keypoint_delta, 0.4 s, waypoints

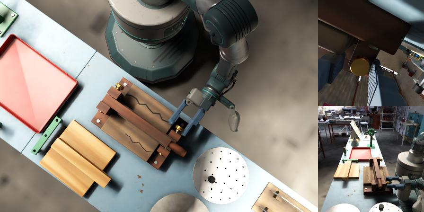R 88 1237 20, -58 0 -81, 80 16 -57, 44. Base. Camera 1314, 0 100 9, 100 0 0

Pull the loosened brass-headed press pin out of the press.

R500499500519505486479494515 B500500500
